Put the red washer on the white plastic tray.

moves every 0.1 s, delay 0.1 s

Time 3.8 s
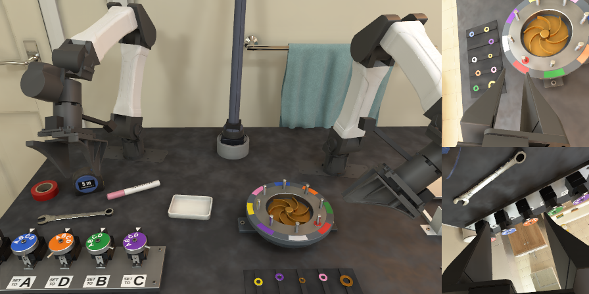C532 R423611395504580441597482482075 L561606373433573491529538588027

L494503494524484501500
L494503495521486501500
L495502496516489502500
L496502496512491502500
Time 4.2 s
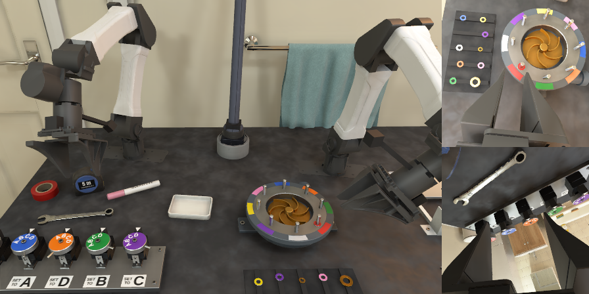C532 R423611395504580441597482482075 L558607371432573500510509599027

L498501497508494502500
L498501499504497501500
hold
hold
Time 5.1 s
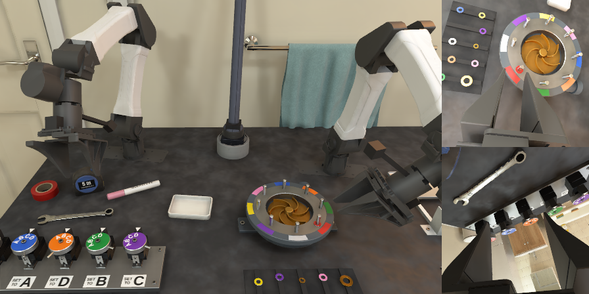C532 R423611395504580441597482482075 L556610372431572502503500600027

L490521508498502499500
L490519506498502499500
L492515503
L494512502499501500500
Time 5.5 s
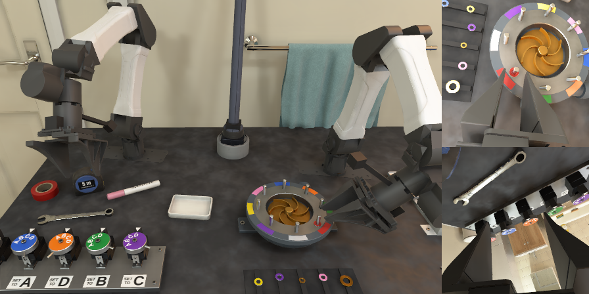C532 R423611395504580441597482482075 L553618375431573502506503600027

L496508501
hold
hold
hold
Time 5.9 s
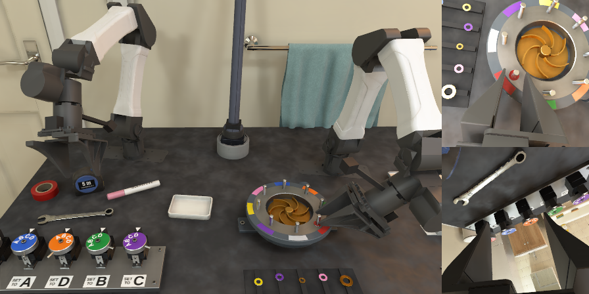C532 R423611395504580441597482482075 L551621375432573502507504600027

L498503501
L497506501
L496507501
L496507501
L497507500
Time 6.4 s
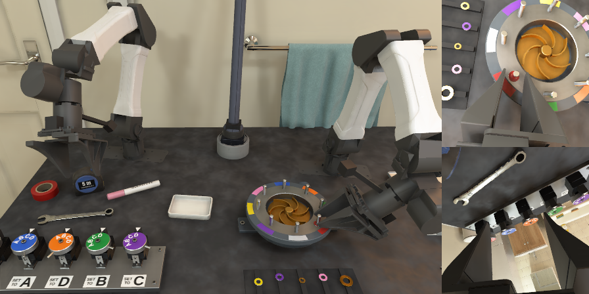C532 R423611395504580441597482482075 L550623376432573502507504600027

L499506501
hold
hold
L499505501501500500493
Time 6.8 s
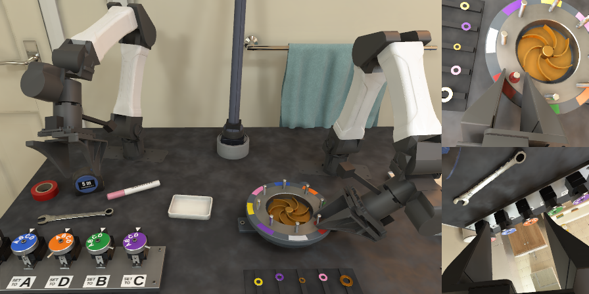C532 R423611395504580441597482482075 L550624375431573501507505600027

L499506501
hold
L499505502502501499493
hold
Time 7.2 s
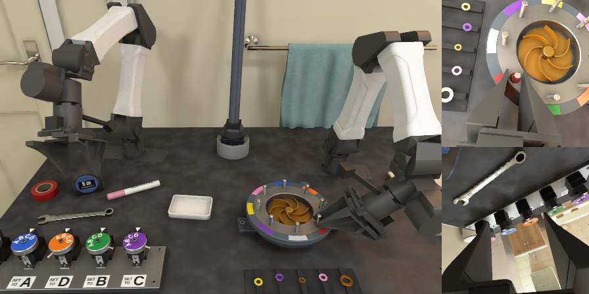C532 R423611395504580441597482482075 L550624375431572501507505600015

L500505501501500499494
hold
L500506501501500499494
hold
hold
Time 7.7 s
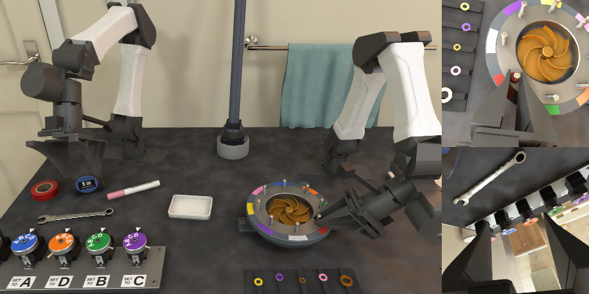C532 R423611395504580441597482482075 L550624375431572501506504600014

L499502502
L499497501
L500493501
L500489501
L499487501
L499486501
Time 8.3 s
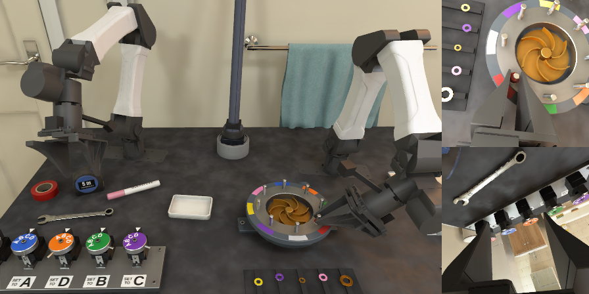C532 R423611395504580441597482482075 L550621376431572502506503600014

L499486501
L499486501500501499500
L496481502499503498500
L491476504499504497500
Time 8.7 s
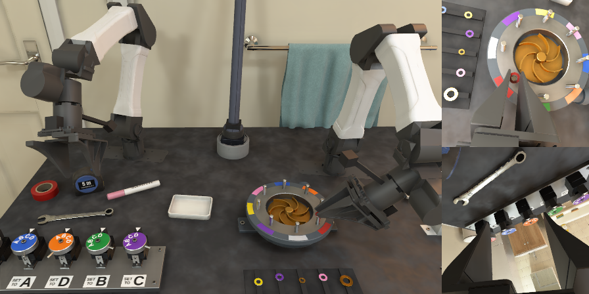C532 R423611395504580441597482482075 L550617376431573502506503600014

L478477508498507495500
L465482513497509493500
L455490517496512490500
L450496519495514489500
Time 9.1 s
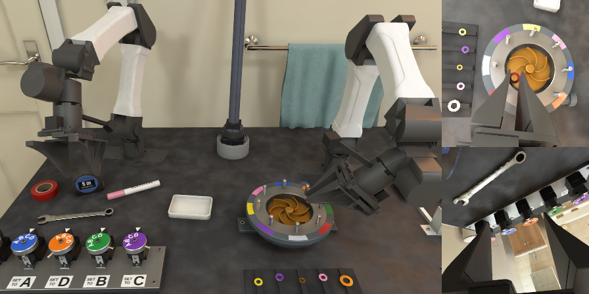C532 R423611395504580441597482482075 L544609378435576505514505599014

L450500519495515488500
L451501519495515488500
L452502518495515488500
L452505518495516487500
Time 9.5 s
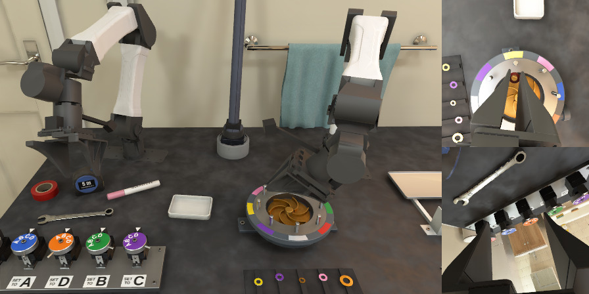C532 R423611395504580441597482482075 L522608386451586512535507593014

L453511519495516487500
L453517519495516487500
L454524519496515488500
L455528517496514489500
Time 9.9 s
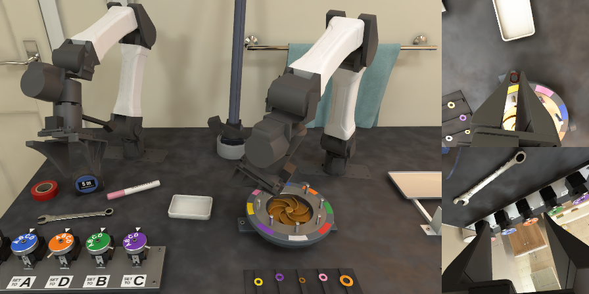C532 R423611395504580441597482482075 L503612393469594514555506583014

L459530516497511491500
L465527514497509493500
L472522511498505495500
L479517508499503497500
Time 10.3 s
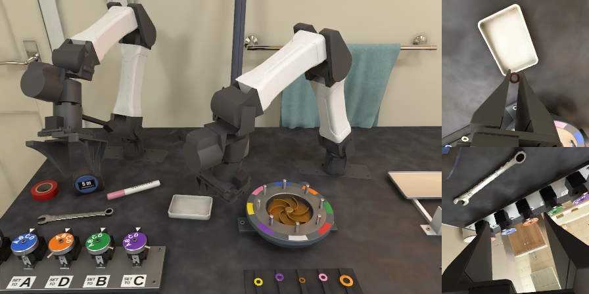C532 R423611395504580441597482482075 L487622398483598513568503573014

L488510505
hold
hold
L498501500
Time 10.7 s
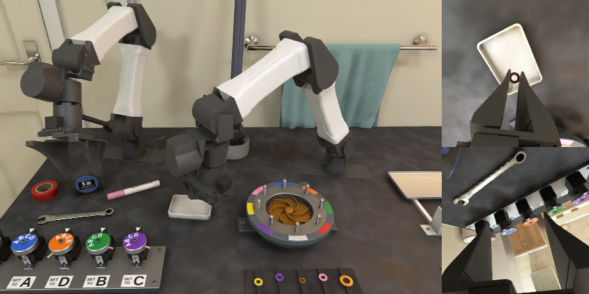C532 R423611395504580441597482482075 L482626401485598513570501571014

L498502500500500500508
L494509501
L491516503
L491520503
